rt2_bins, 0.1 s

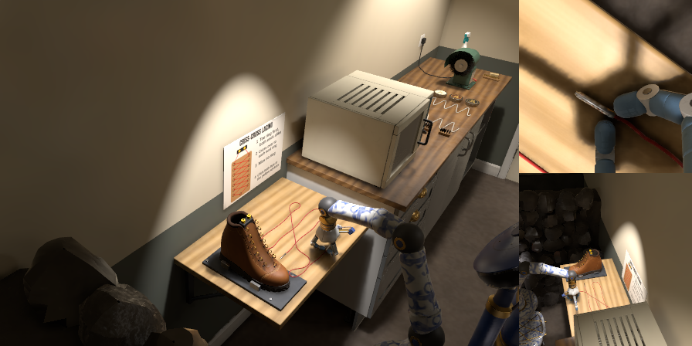R 494 -230 801, -3 -21 -98, 8 97 -21, 81, tips 0 -112 126, 15 8 132, -14 8 132. Base. Camera 121 1125 2038, 38 -75 -54, -87 -48 5

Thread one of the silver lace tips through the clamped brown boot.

0 127 127 128 128 128 128 132 128 152 143 124 126 128 131 126 127 128 128 128
